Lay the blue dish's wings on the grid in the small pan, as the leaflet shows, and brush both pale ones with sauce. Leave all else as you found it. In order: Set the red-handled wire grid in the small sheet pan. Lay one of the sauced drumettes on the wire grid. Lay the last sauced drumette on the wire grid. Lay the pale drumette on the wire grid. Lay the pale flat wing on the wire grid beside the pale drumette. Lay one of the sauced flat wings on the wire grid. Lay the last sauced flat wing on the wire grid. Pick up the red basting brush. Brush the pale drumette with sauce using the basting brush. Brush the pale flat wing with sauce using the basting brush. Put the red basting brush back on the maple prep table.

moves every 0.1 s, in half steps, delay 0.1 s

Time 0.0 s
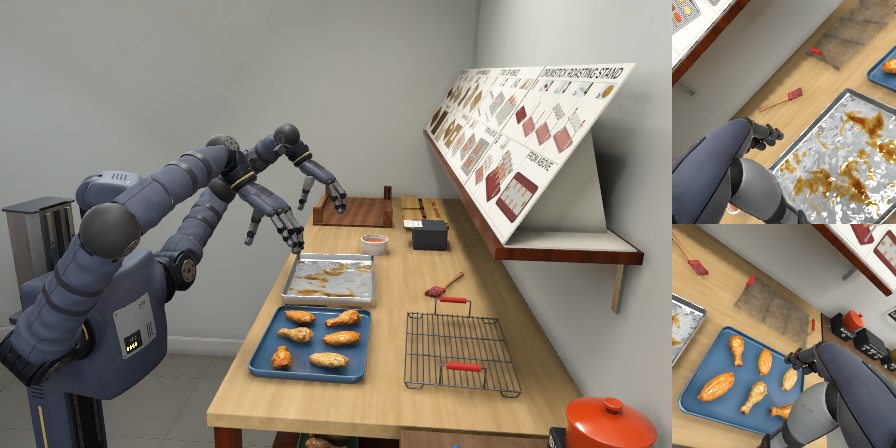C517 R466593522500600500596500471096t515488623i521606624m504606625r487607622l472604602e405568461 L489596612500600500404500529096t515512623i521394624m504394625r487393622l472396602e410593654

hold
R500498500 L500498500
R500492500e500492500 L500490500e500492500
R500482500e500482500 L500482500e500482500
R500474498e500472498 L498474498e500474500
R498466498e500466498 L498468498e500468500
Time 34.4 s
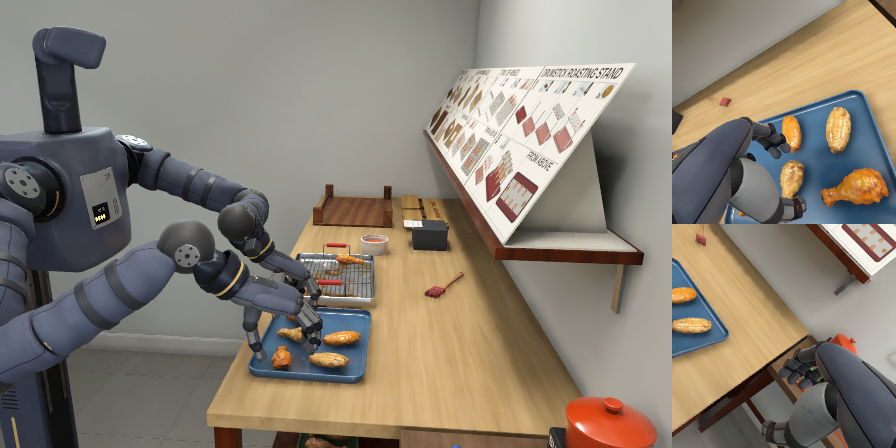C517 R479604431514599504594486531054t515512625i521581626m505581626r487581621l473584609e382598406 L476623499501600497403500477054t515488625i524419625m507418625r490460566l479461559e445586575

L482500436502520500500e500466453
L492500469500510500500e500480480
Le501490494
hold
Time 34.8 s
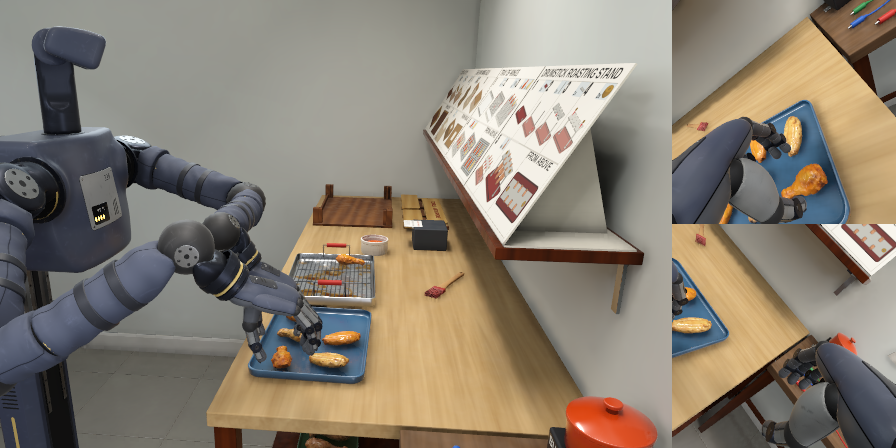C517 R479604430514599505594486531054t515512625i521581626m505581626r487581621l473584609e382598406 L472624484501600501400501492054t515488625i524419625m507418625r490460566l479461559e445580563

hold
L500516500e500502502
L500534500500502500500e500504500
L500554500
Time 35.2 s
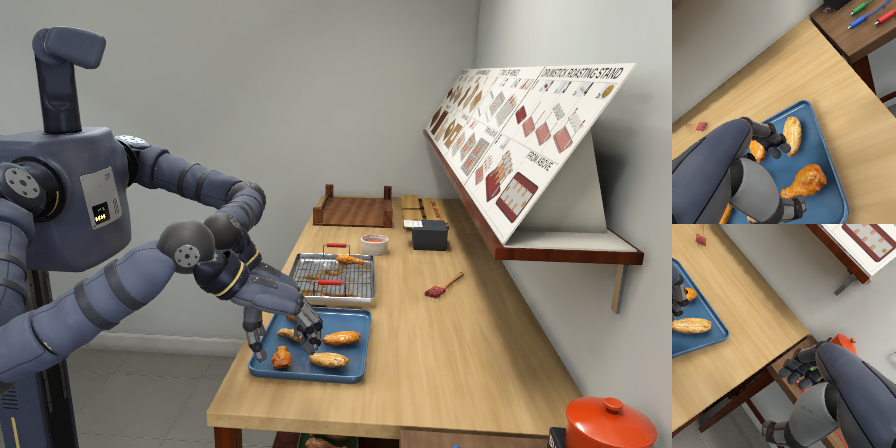C517 R479604431514599505594486531054t515512625i521581626m505581626r487581621l473584609e382598406 L472625484500600500400500492054t515488625i524419625m507418625r490460566l479461559e445579564

L500564500
L500556500
L500538500
L500520500
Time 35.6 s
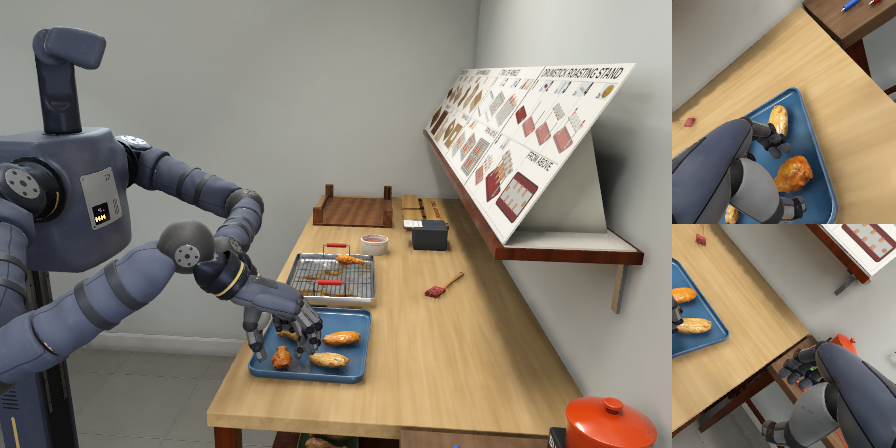C517 R479604431514599505594486531054t515512625i521581626m505581626r487581621l473584609e382598406 L472637484500600500400500493054t515488625i524419625m507418625r490460566l479461559e443584564

hold
hold
hold
Lt500495499i500505500m500505500
Lt500495499
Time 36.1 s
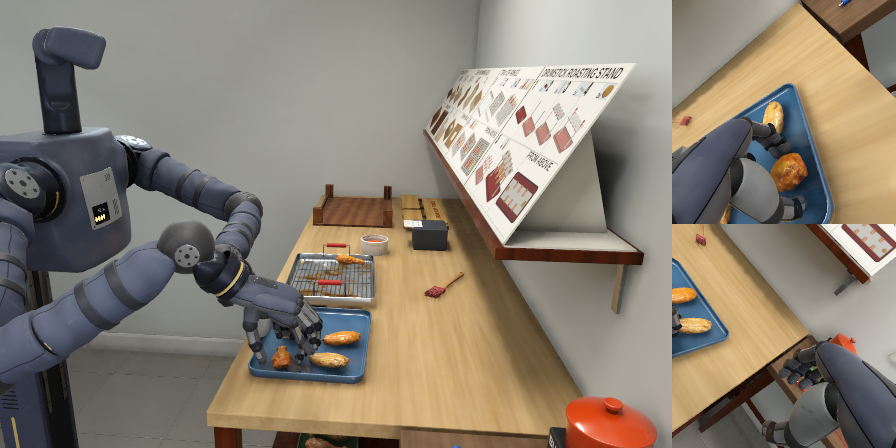C517 R479604431514599505594486531054t515512625i521581626m505581626r487581621l473584609e382598406 L472640484500600500400500493054t515488625i524419625m507418625r490460566l479461559e443586563

Lt500495500i500505500
Lt500496500i500505500m500505500
Li500505500
Lt500497500m500504500
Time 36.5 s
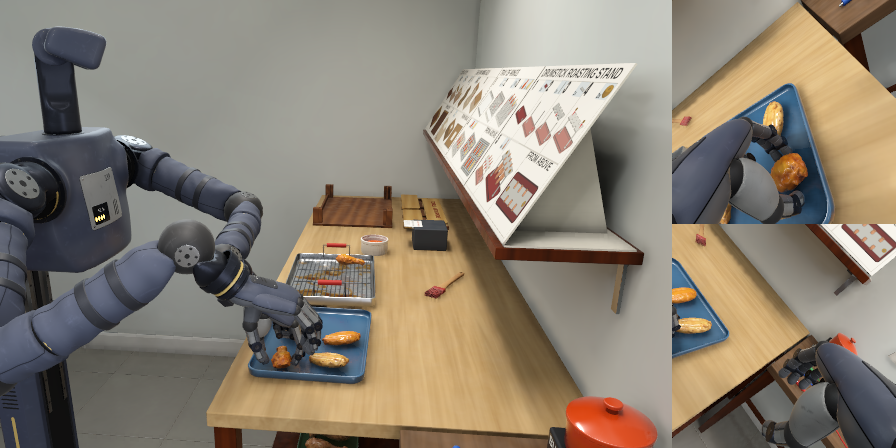C517 R479604431514599505594486531054t515512625i521581626m505581626r487581621l473584609e382598406 L472640484500600500400500493041t515482624i524426625m507425625r490460566l479461559e443586564

Lt500497500i500504500m500504500
Lt500497500i500504500m500504500
Lt500496500i500504500m500504500
Lt500501500i500499500m500504500
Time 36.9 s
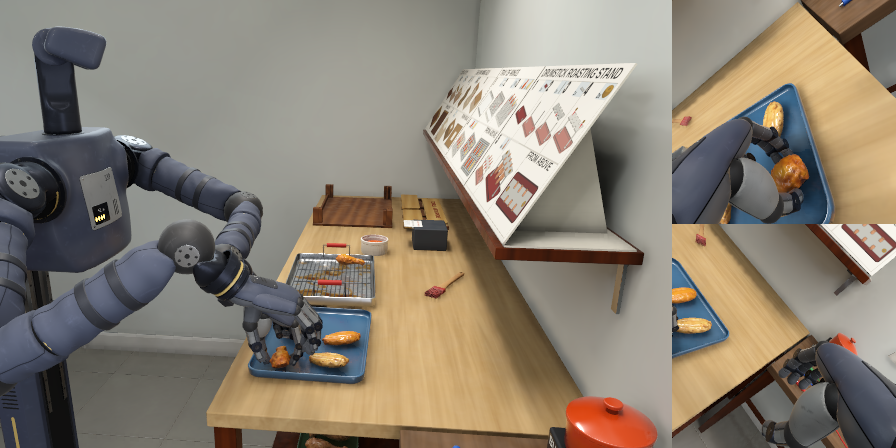C517 R479604431514599505594486531054t515512625i521581626m505581626r487581621l473584609e382598406 L472640484500600500400500493035t515480624i524430625m507429625r490460566l479461559e443586564

Lt500497500i499501500m500501500
Lt500493499i499503499m500502499r500500498l500500498
Lt500489498i499505499m499503499r500500497l501500497
Lt500492499i500504499m499502499
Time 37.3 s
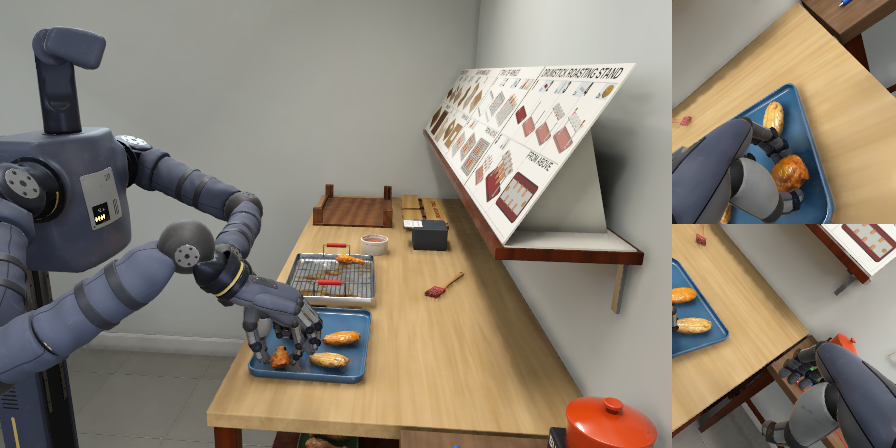C517 R479604431514599505594486531054t515512625i521581626m505581626r487581621l473584609e382598406 L472640484500600500400500493034t515479624i524430625m507430625r490460565l479461558e443586564

L498488500t500492498i500505499m500504499r500500497l501499497
L498464500t501492499r500500497
L502436510500504500500l500500498e515466516
L503412528500512500500r500499497l500500498e523454539
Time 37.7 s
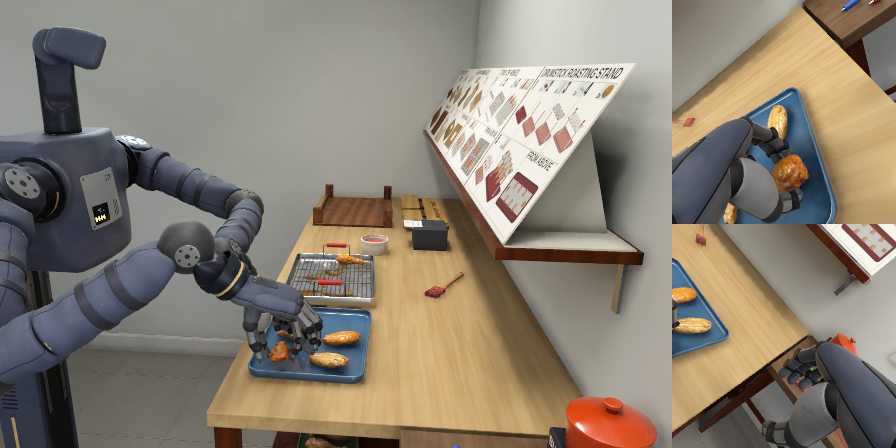C517 R479604431514599505594486531054t515512625i521581626m505581626r487581621l473584609e382598406 L472635484500600500400500493032t515478624i524431625m507430625r490460561l479460555e444584564

L506414558500524500500t501491498l500500498e528452578
L508446592500538502500t501490498i499505499m499504499r500499497l500499498
L513474618500548502500t501489498i499506499m499505499l500499498
L515488627500554500500r500499498
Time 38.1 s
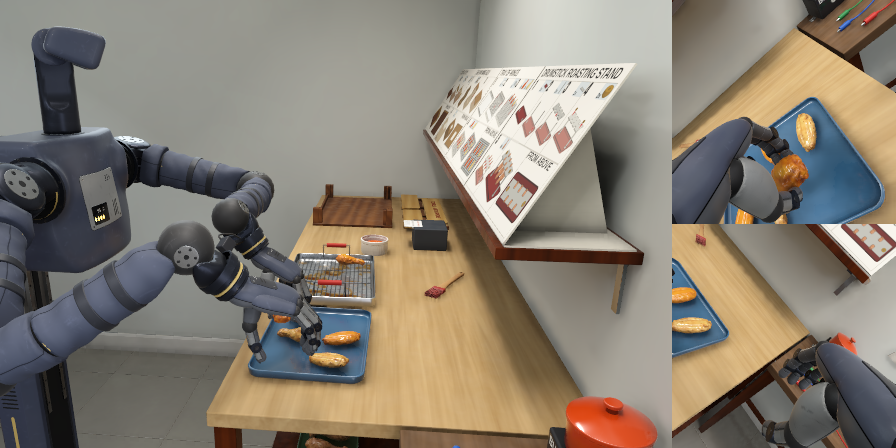C517 R479604430514599505594486531054t515512625i521581626m505581626r487581621l473584609e382598406 L474621498500600500401500514032t515478624i524431625m506430625r490459558l479460553e449576579

L513494628500554500500l500499499e474484669
L508496626500554502500r500499499l500499499e457480658
L508494625500554502500e442478651
L506494625500554502500e431478636
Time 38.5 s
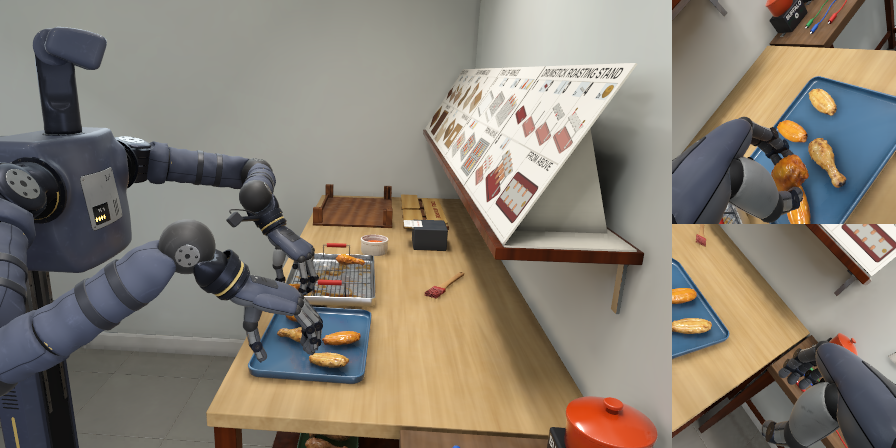C517 R479604431514599505594486531054t515512625i521581626m505581626r487581621l473584609e383598406 L476619525500600500414500552031t515478624i524431625m506431625r490458556l478459551e444573614

L504494625500554500500e424474621
L504494625498554500500
L502494626498554502500
L502494626500554502500
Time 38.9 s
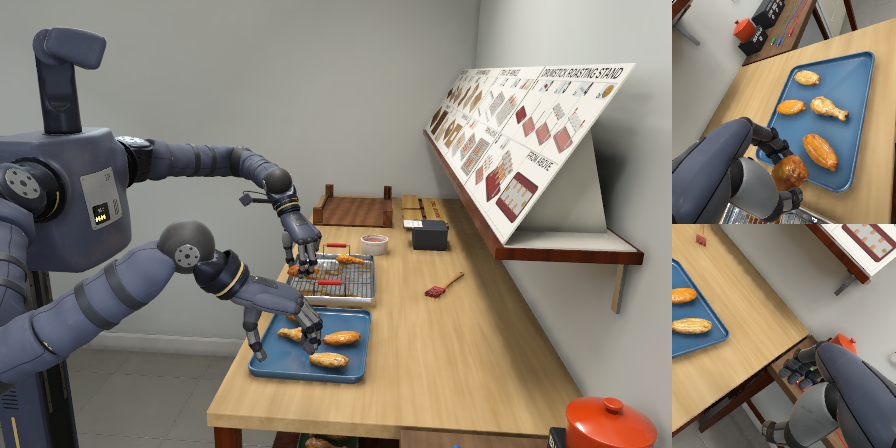C517 R479604431514599505594486531054t515512625i521581626m505581626r487581621l473584609e382598406 L477618552501600500441500581031t515478624i524431625m506431625r490458556l478458551e428568640

L500494626500556500500
L498496626500556502500
L498496624500554502500
L497494618500554502500
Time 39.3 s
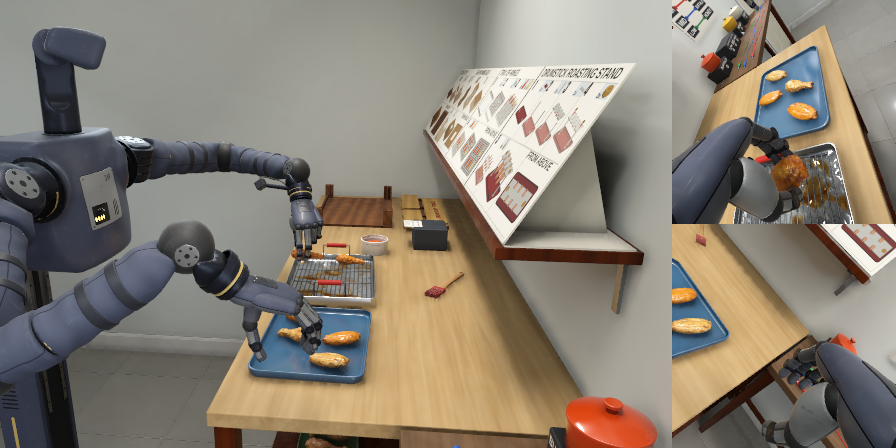C517 R479604431514599505594486531054t515512625i521581626m505581626r487581621l473584609e382598406 L477616579501600500477500597031t515478624i524431625m506431625r490458556l478458551e415567653

L496496602500546502500
L497498574500534502500
L498500543502520502500
L499500518502510502500
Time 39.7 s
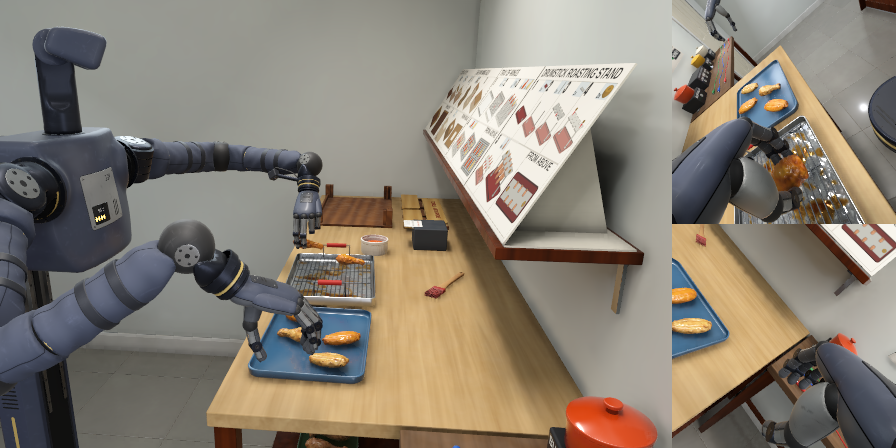C517 R479604431514599505594486531054t515512625i521581626m505581626r487581621l473584609e382598406 L477615598501600499506501600031t515478624i524431625m506431625r490458556l478458551e410567655

Lt500489498m501505498r499499499
hold
hold
B504500500
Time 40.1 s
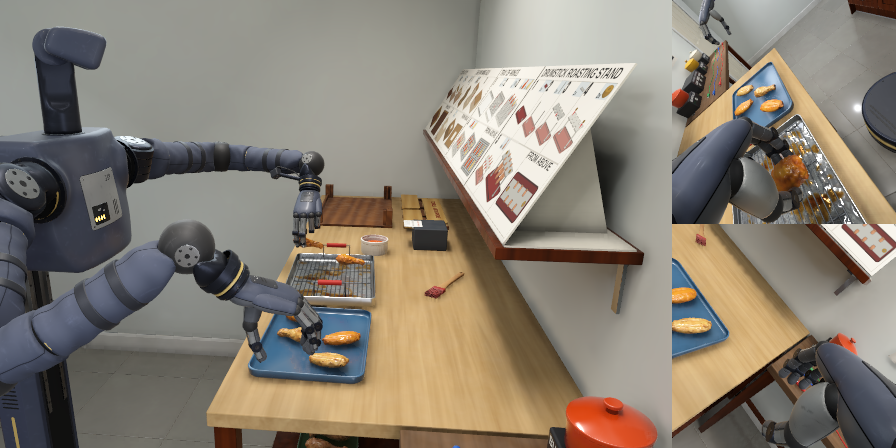C517 R479604431514599505594486531054t515512625i521581626m505581626r487581621l473584609e382598406 L476615599500600500508500600031t515478624i524431625m507431625r490457556l478458551e411567655

B516500501
B532500502
B546500503
B552500503
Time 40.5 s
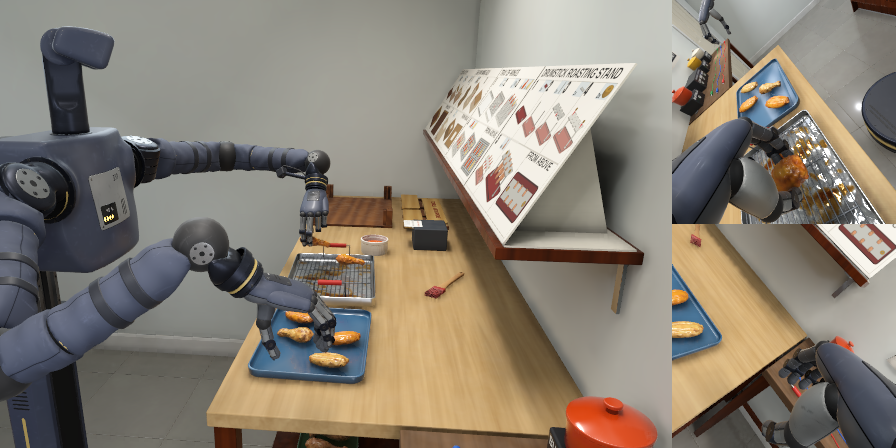C517 R487603430514599504594485532054t515512625i521581626m505581626r487581621l473584609e389598405 L484615599501600500508500600031t515478624i524431625m507431625r489457556l478458551e417567655

B551500503
B543500503
B529500503
hold
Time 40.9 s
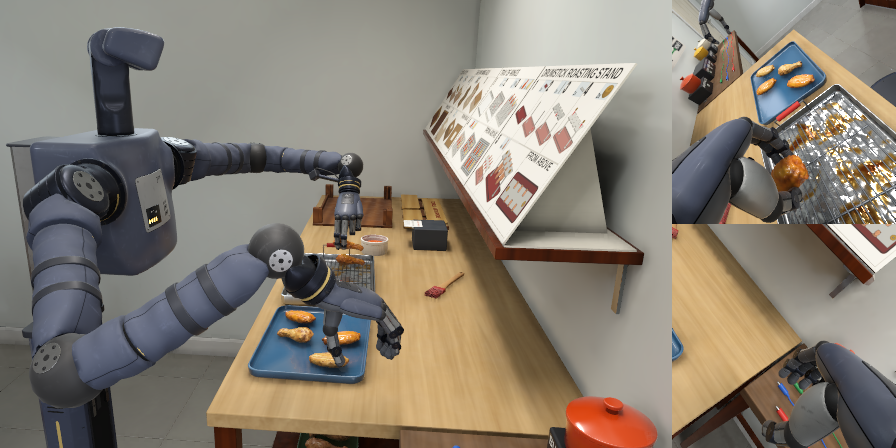C517 R510605429513599505594486532054t515512625i521581626m505581626r487581621l473584609e411598403 L505616597500600500507500600031t515478624i524431625m507431625r489457556l478458551e436567653

hold
hold
hold
hold
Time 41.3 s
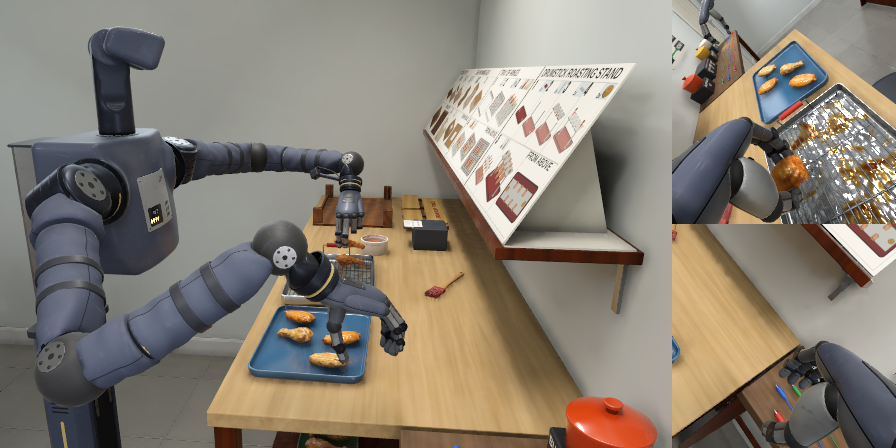C517 R510604429514599505593485533054t515512625i521581626m505581626r487581621l473584609e414598403 L505615598500600500507500600031t515478624i524431625m507431625r489457556l478458551e439567653

hold
hold
hold
hold
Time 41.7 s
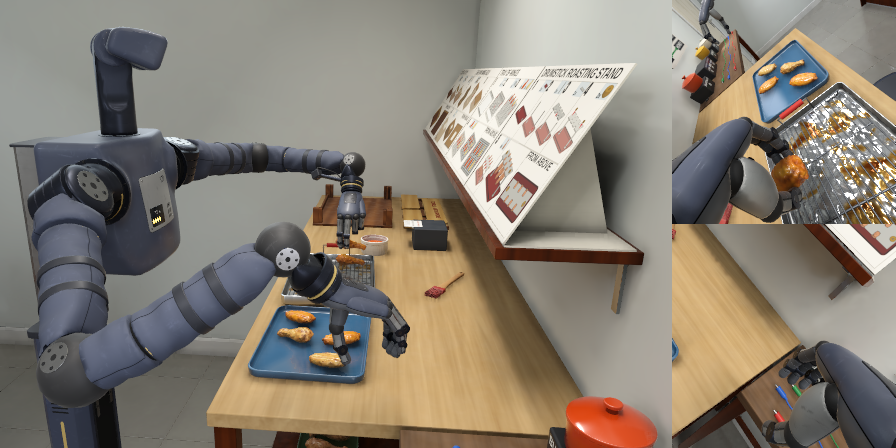C517 R511604429513599505593486533054t515512625i521581626m505581626r487581621l473584609e414598403 L506616597500600500507500600031t515478624i524431625m507431625r489457556l478458551e439567653

hold
L502504500
L504522501
L505544503
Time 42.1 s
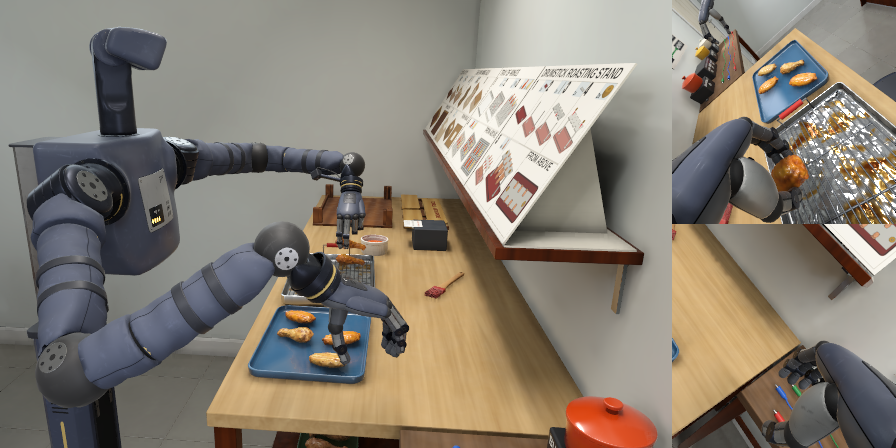C517 R511604429513599505593486533054t515512625i521581626m505581626r487581621l473584609e414598403 L506616597500600500507500600031t515478624i524431625m507431625r489457556l478458551e439567653

L505568503
L505582503
L502574502
L500552502
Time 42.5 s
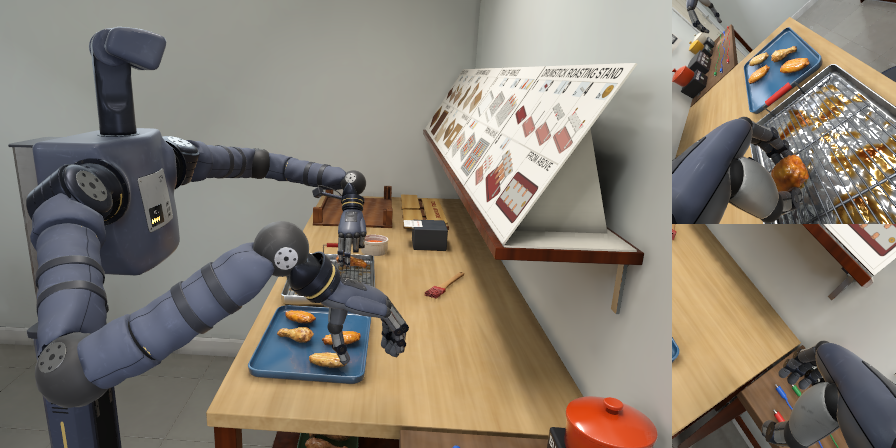C517 R511604429514599505593486533054t515512625i521581626m505581626r487581621l473584609e414598403 L507631598500600500507500600031t515478624i524431625m507431625r489457556l478458551e440571651

L500526500
Lt502489498m499505498
hold
hold
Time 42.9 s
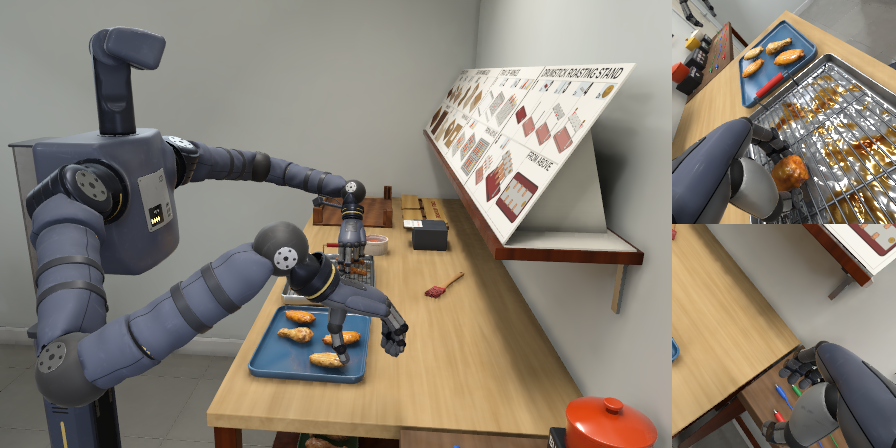C517 R510604429514599505593486533054t515512625i521581626m505581626r487581621l473584609e414598403 L507636598500600500507500600031t515478624i524432625m506431625r489457556l478458551e440574651

L500500500t501491498i499504499m500503499
Lt500497500i500501500m500501500
L500498500t499501500i500499500m500499500
L500496500t499502500i500498500m500498500
L500496500t500503500i500497500m500496500
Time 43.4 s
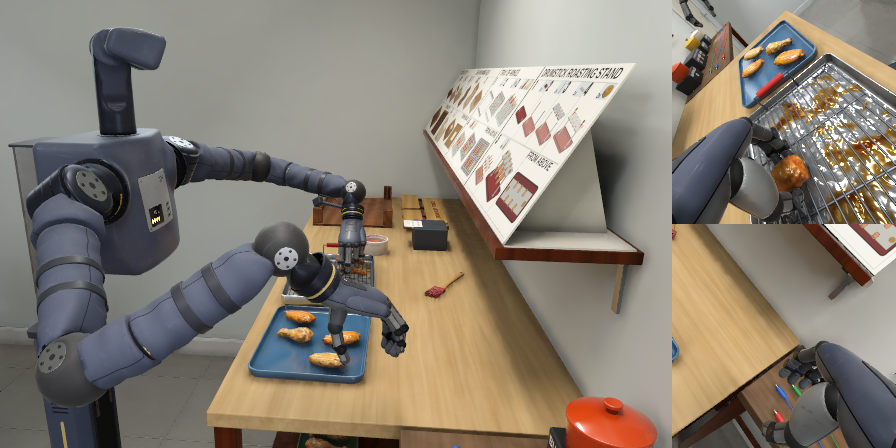C517 R511604429513599505593486533054t515512625i521581626m505581626r487581621l473584609e414598403 L507635598500600500507500600034t516479625i524430625m506430625r489457556l478458551e440574651

L500494500t500504500i500496500m500496500
L500478500t500508500i500490500m500490501r500502504l501502504
L499456496500500502500t500506500i500491500r500501503l500501503
L495432472501504504500r500502507l501502506e510476498
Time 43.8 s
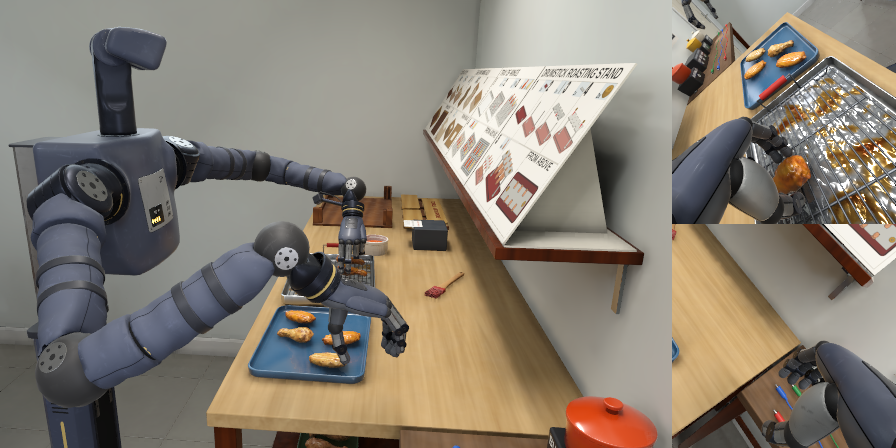C517 R511604429513599505593486533054t515512625i521581626m505581626r487581621l473584609e414598403 L507632598500600500507500600047t515485625i524423625m506423625r490458558l478460553e440573651

L492422445501508506500r500501504
L490446410502512510500l500500503
L486480387502516512500r500500502l500500502
L482502375501518514500e563512446
